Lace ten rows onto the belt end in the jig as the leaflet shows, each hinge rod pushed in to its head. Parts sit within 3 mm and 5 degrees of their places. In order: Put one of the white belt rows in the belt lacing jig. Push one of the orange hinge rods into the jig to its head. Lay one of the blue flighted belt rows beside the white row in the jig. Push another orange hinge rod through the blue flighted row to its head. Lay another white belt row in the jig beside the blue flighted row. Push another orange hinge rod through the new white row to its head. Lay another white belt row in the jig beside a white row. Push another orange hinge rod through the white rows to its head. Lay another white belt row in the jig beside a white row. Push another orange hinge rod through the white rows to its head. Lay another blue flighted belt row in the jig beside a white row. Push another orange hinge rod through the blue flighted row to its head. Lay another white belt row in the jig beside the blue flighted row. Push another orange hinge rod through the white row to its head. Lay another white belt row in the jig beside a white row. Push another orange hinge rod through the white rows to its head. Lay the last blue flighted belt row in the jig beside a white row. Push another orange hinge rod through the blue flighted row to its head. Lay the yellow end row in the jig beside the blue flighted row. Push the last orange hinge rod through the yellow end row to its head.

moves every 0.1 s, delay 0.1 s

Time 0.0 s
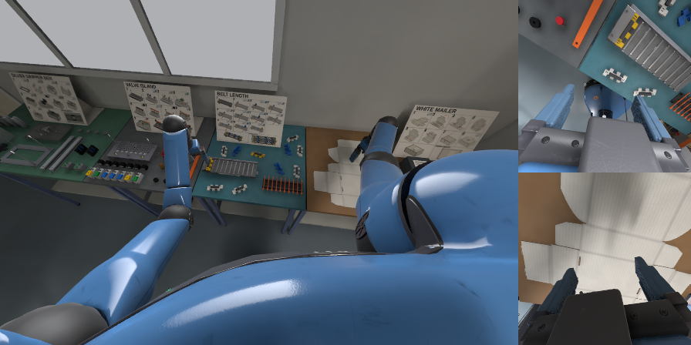C558 R633683389500600500596500528094e590606323 L425661362500600500596500528094e436627287

hold
B501501498
B505504494
L500500500 B510509488
B514513482
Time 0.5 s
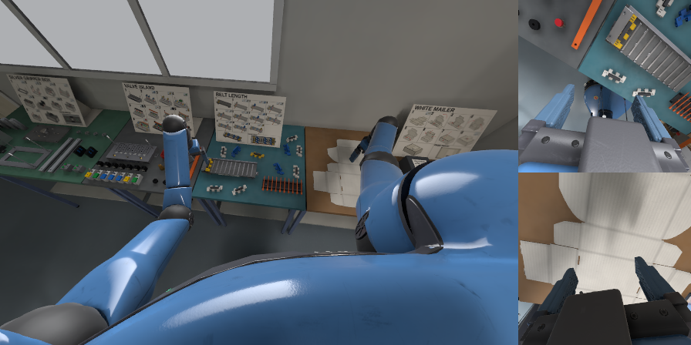C557 R632683389500600500596500528094e589606324 L425661363500600500596500528094e435627288

B518516477
R498499501 B523520472
B526523468
B529525465
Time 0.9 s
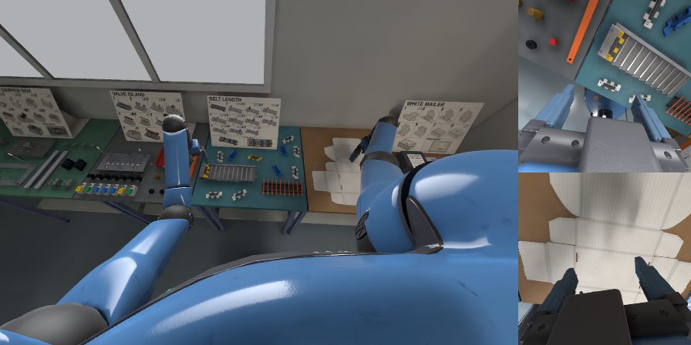C558 R633683389500600500596500528094e590606324 L425661362500600500596500528094e436627287

B531526462
B532527460
B532527459
B533527460
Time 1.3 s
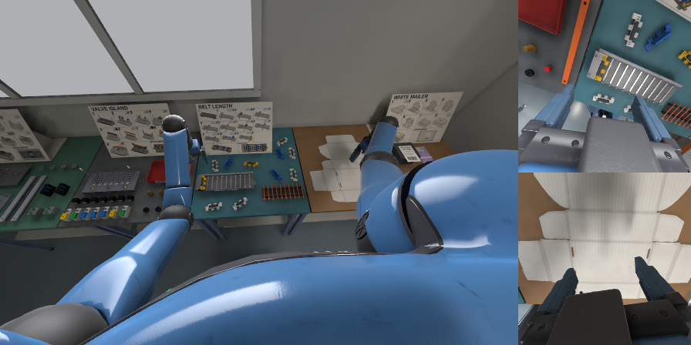C558 R633683389500600500596500528094e591606324 L425661362500600500596500528094e437627285

B532527461
B530526463
B527523466
B524521470
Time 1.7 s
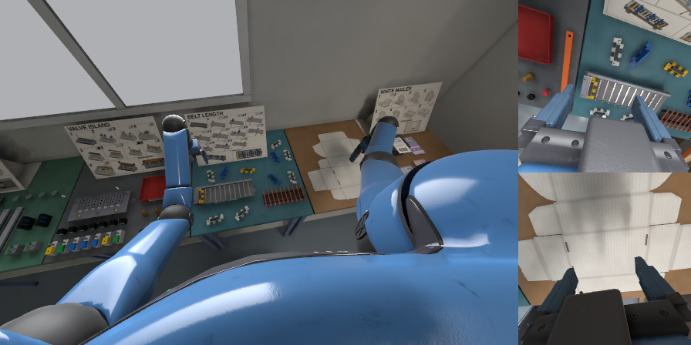C558 R633683389500600500596500528094e591606323 L425661362500600500596500528094e437627285

B520518474
B516514479
B512510485
B507506491
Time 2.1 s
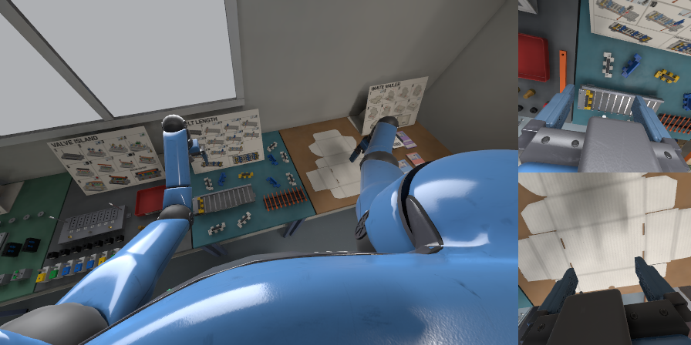C558 R633683389500600500596500528094e590606323 L425661362500600500596500528094e436627287

hold
hold
hold
R501502499e500503500 L500502499
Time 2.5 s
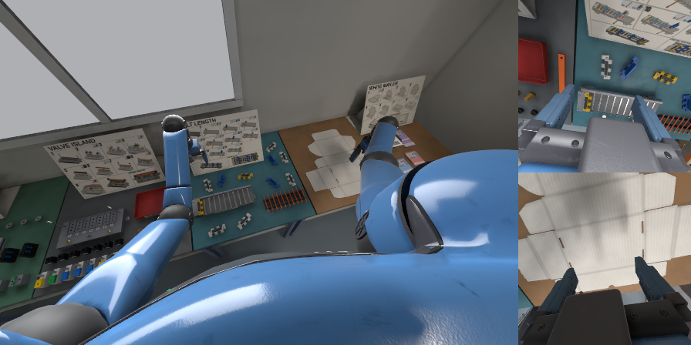C558 R633683389500600500596500528094e590606323 L425661362500600500596500528094e436627287

R500508500e500508500 L499508500e500508500
R499513501e500513500 L499513501e500513500
R499512501e500513500 L500513501e500512500
Re500507500 Le500507500
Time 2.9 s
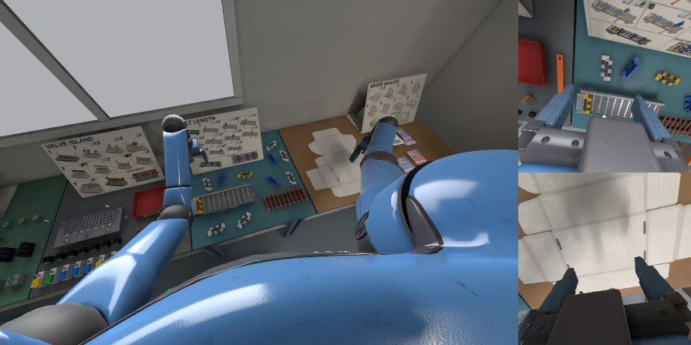C558 R633683389500600500596500528094e590605323 L425661362500600500596500528094e436627287

hold
hold
hold
hold
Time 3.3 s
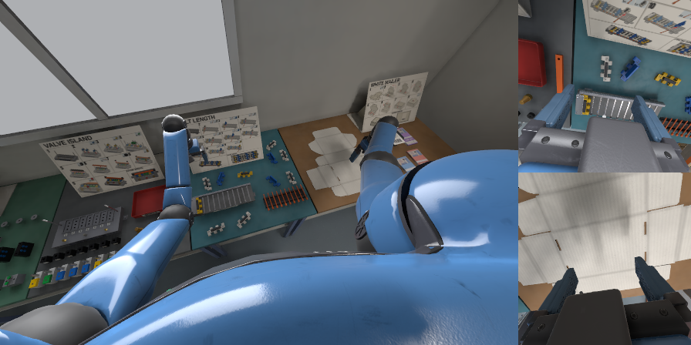C558 R633683389500600500596500528094e590606324 L425661362500600500596500528094e436627287

R491500499500500500460 L493504498
R481500497500500500460 L484507495500499500500
R467499494500500500460 L473511490500498500500
R455496491500500500460 L464514487500497500500
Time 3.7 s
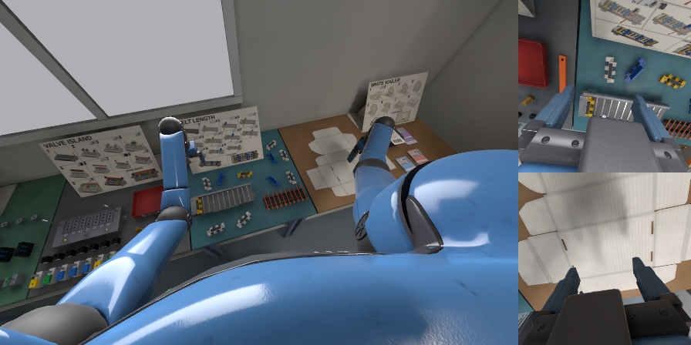C558 R627683388500600500596500528080e586612321 L420663361500600500596500529094e434628286

R447495489500501500460 L457517485500495500500
R444495490500501500472 L455518484500494500500
R443497490 L457517485500495500500
R444498490 L462516487500497500500
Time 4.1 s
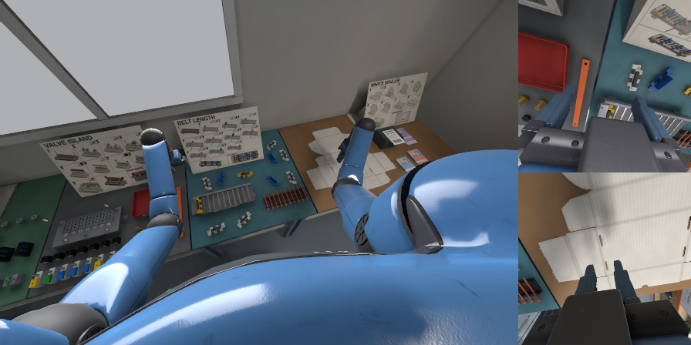C558 R601681383501600501596499527030e570631309 L400672353501600500593500537094e426631280

R444499490499501501500 L472512490500498501500
R444500490 L482507493
R444503489 L491503497
R444505490500501500500
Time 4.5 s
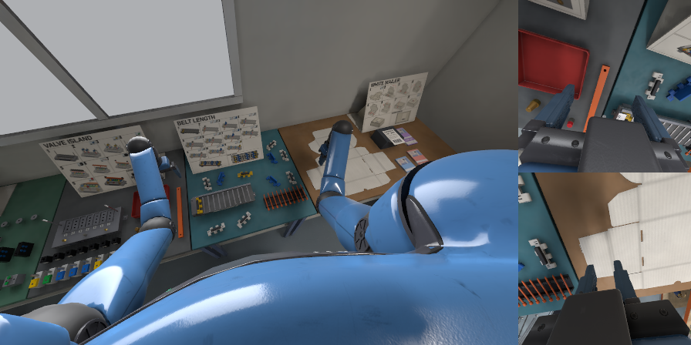C558 R579681379500600500596500526030e560636303 L391676350500600500592500538094e423631278

R444509490 L500499500500500500500
R447513490
R452520491
R460524493
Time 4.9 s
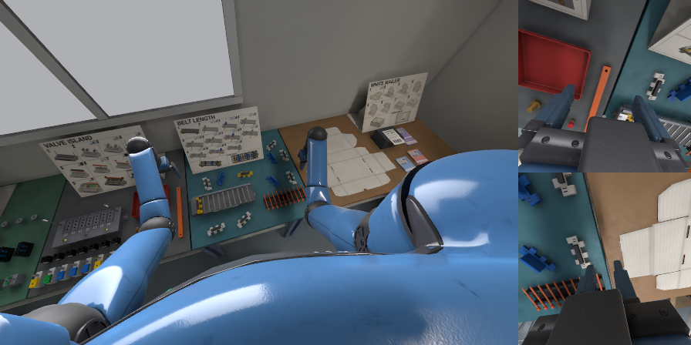C558 R555686374501600500597499525030e551641296 L391676350500600500592500538094e422631278

R473523495
R486517498
R494510499
hold
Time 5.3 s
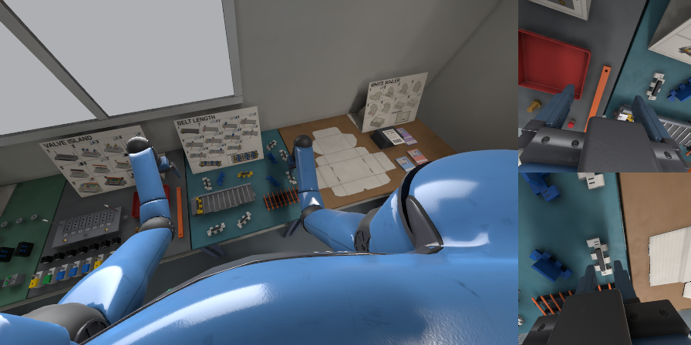C558 R544695372501600500597499525030e547642293 L391676350500600500592500538094e422631278

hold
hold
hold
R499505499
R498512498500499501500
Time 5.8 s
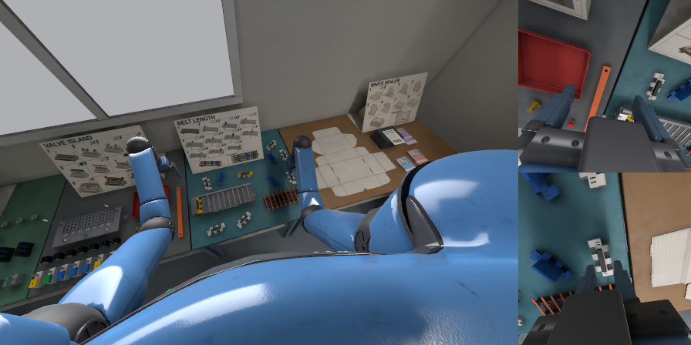C558 R544695372500600500597500525030e547643293 L391676350500600500592500538094e422631278

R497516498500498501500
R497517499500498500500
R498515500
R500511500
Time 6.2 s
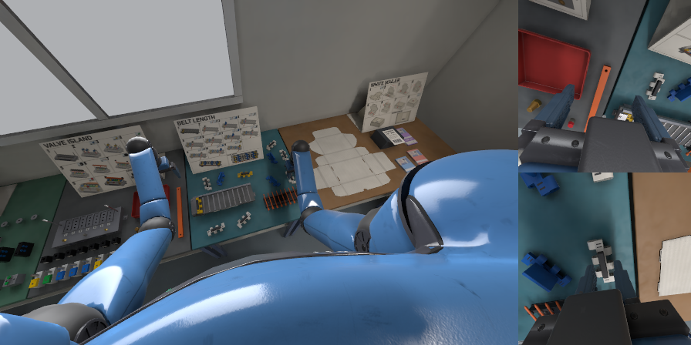C558 R543703372500600500596500528030e546643292 L391676350500600500592500538094e422631278

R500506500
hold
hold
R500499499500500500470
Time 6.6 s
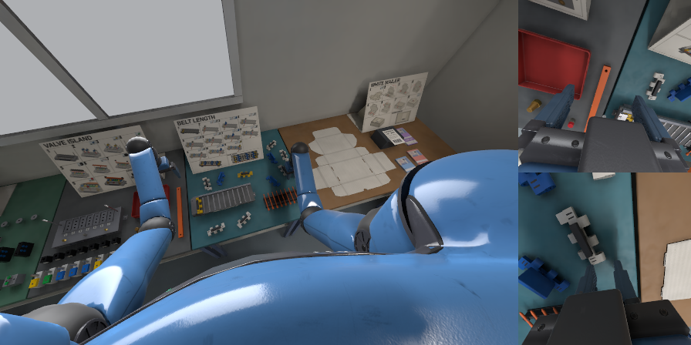C558 R543705372500600500596500528030e546643292 L391676350500600500592500538094e422631278

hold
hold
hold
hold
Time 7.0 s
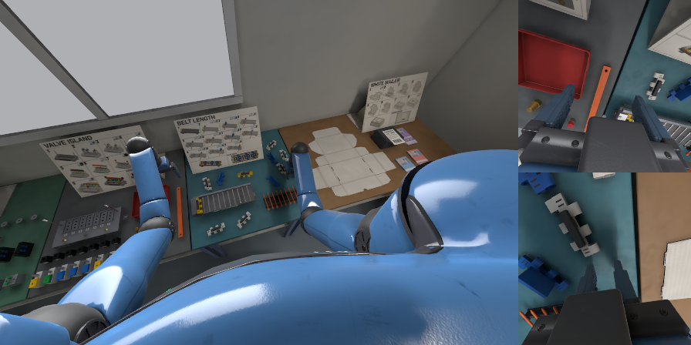C558 R543705372500600500596500528026e546643292 L391676350500600500592500538094e422631278

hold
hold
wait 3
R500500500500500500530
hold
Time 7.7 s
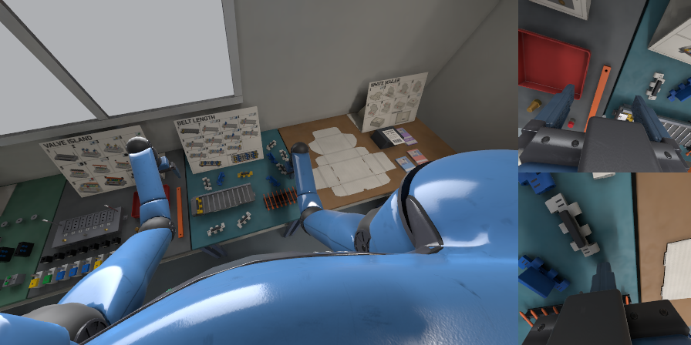C558 R543705372500600500596500528000e546643292 L391676350500600500592500538094e422631278

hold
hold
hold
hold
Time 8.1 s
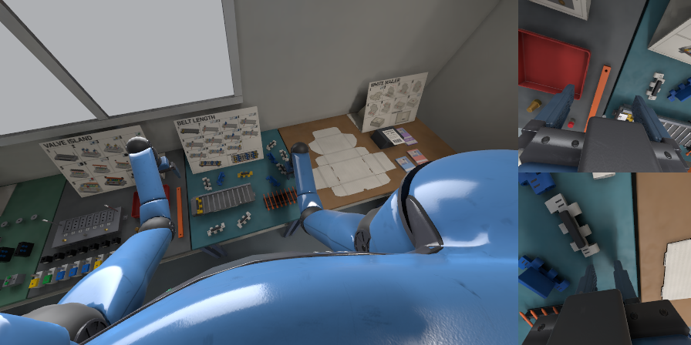C558 R543705372500600500596500528030e546643292 L391676350500600500592500538094e422631278

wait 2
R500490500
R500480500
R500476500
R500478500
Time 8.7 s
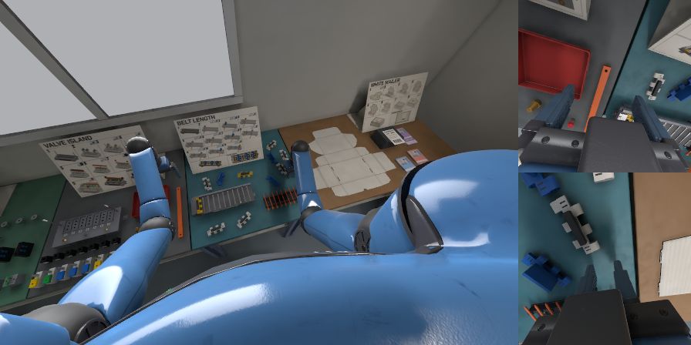C558 R543700372500600500596500528030e546643292 L391676350500600500592500538094e422631278

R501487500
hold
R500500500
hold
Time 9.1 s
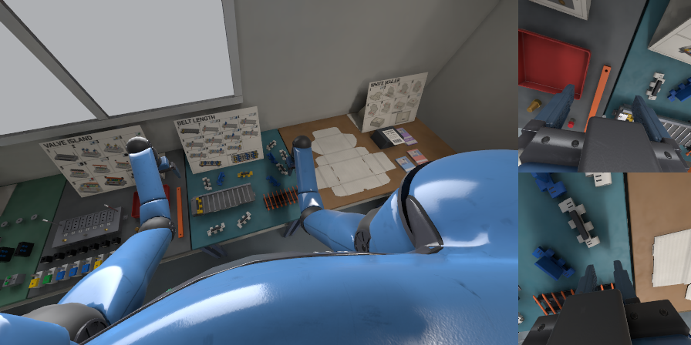C558 R543695372500600500596500528030e546643292 L391676350500600500592500538094e422631278

R499500501
R495500506500498500500
R489500514500496500500
R482500524500491500500
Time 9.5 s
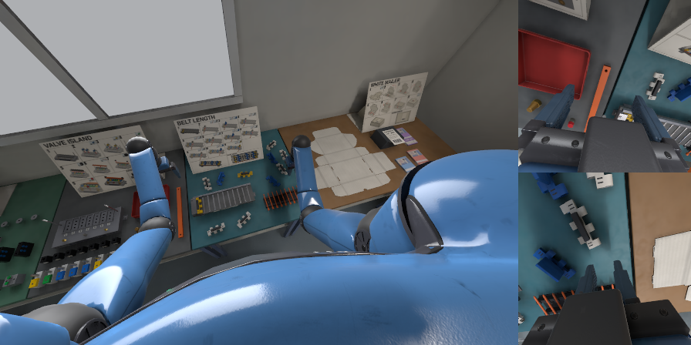C558 R542695373500600500596500529030e546642293 L391676350500600500592500538094e422631278

R477499531500488500500
R480499526500490500500
R486499518501494500500
R493499509
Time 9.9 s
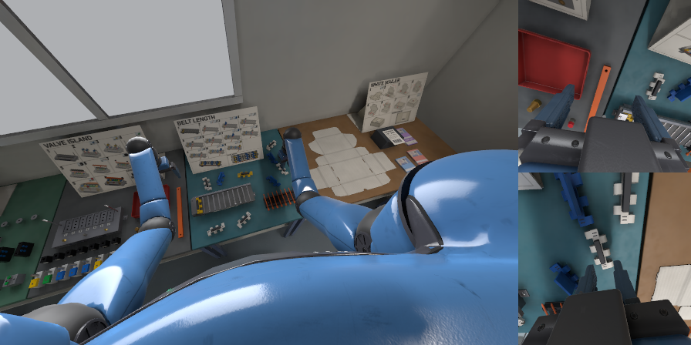C558 R533695385500600499590500543030e542635306 L391676350500600500592500538094e423631278

hold
hold
hold
R500507500500499500500
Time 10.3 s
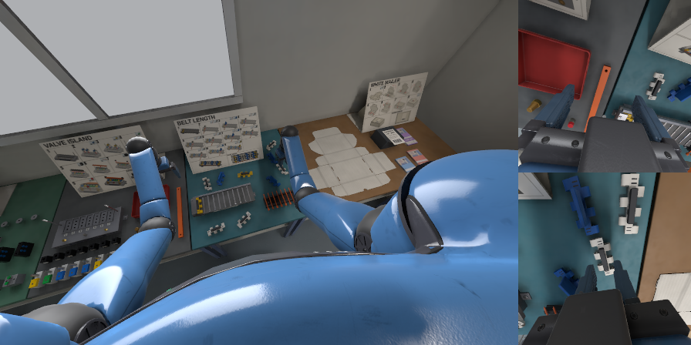C558 R532694387500600500590500544030e542635307 L391676350500600500592500538094e422631278

R500514500500497500500
R499517499500497500500
R499517499500497500500
R500515499
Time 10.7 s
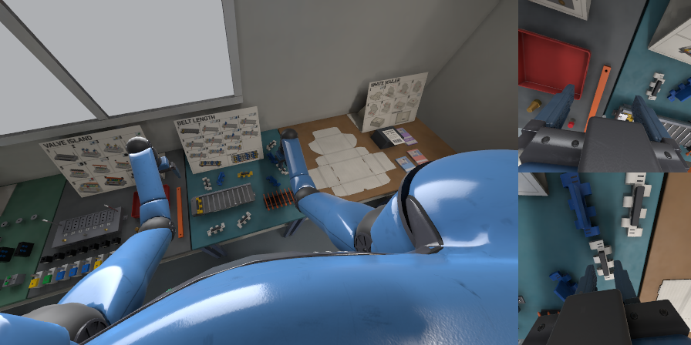C558 R532700386500600500588500547030e542635307 L391676350500600500592500538094e422631278

R500511499
R500506500
hold
hold
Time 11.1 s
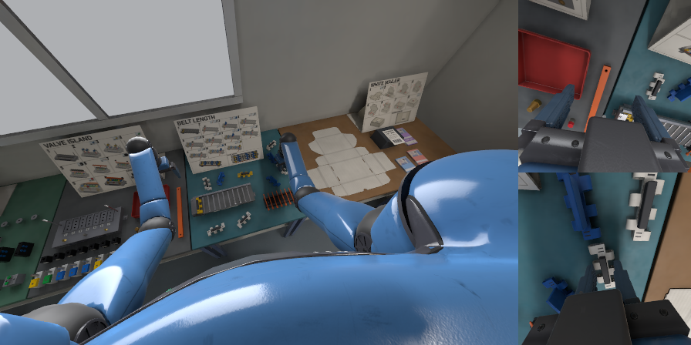C558 R531705386500600500587500548030e541635308 L391676350500600500592500538094e422631278

R500500499500500500470
hold
hold
hold
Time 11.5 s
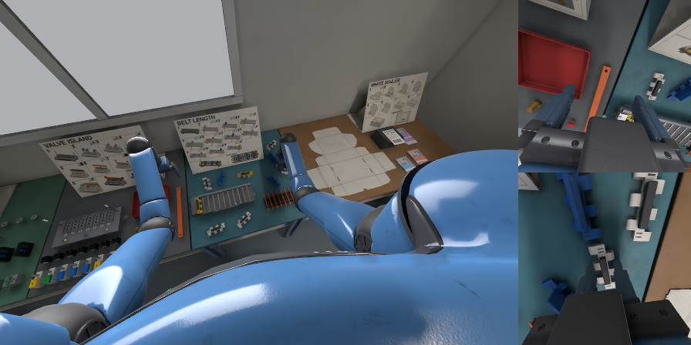C558 R531705386500600500587500548023e542635308 L391676350500600500592500538094e422631278

hold
hold
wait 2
R499490499
R496481498
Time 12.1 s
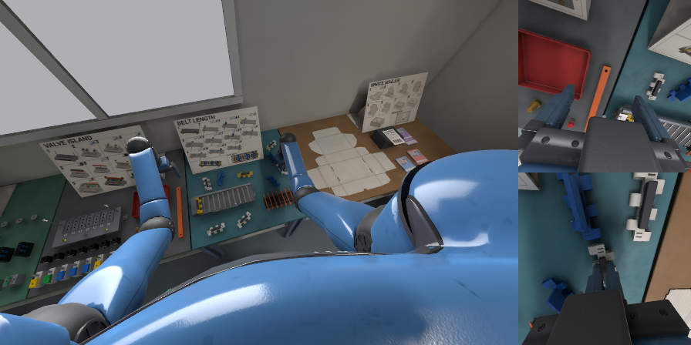C558 R531705386500600500587500548009e542635307 L391676350500600500592500538094e422631278

R483476490500501500500
R470474482500502500500
R459478476499502500500
R452483473499502500500
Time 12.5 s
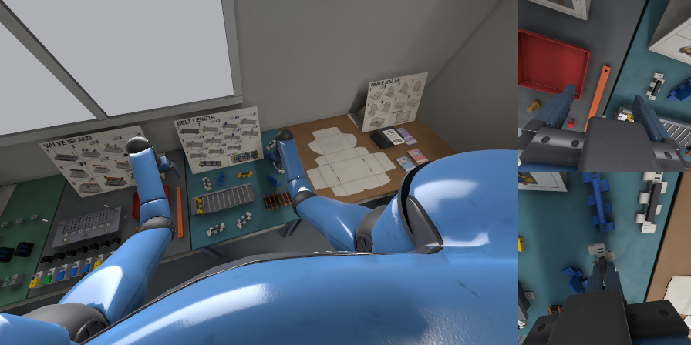C558 R522694381500600501588500547009e538638301 L391676350500600500592500538094e422631278

R450489471500503500500
R450492471500504501500
R450494471499504501500
R449496471499504500500
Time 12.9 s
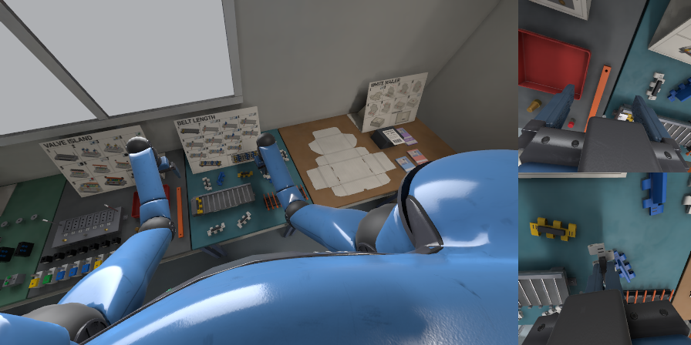C558 R500689368500600501591500542009e531640294 L391676350500600500592500538094e422631278

R449497471500504500500
R449497471500504501500
R449499471499504501500
R449500471500503500500
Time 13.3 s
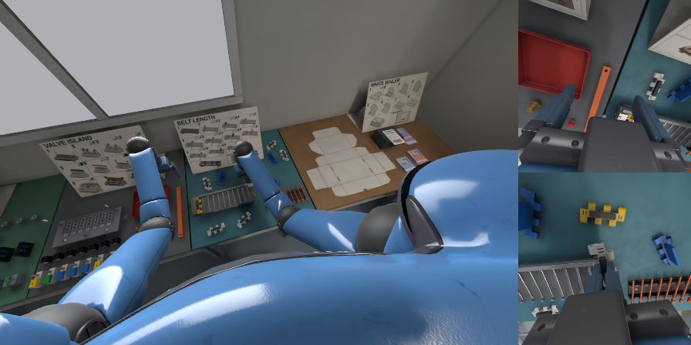C558 R480688356500600500593500537009e525640291 L391676350500600500592500538094e422631278

R449500471500503500500
R449500472500504501500
R449502472500503501500
R450502472500503501500
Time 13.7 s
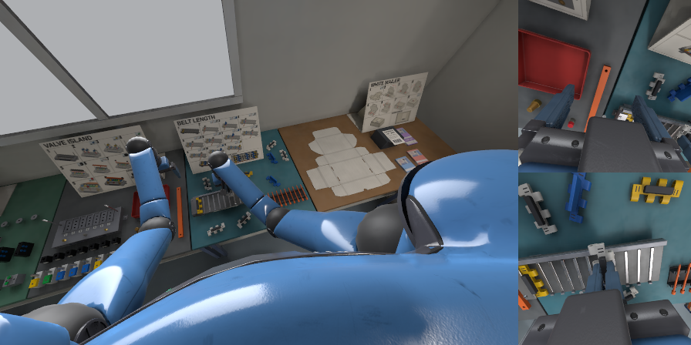C558 R457688343501600500595499532009e515638289 L391676350500600500592500538094e422631278

R452503472
R456503475500501501500
R467503481500501501500
R478502488
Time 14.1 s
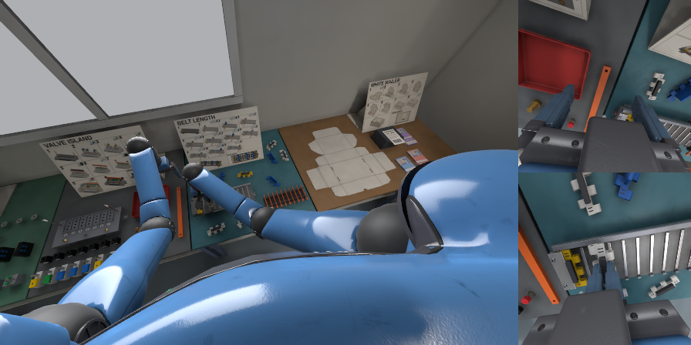C558 R436690331500600500596500529009e504632288 L391676350500600500592500538094e422631278

R490501494
hold
hold
hold
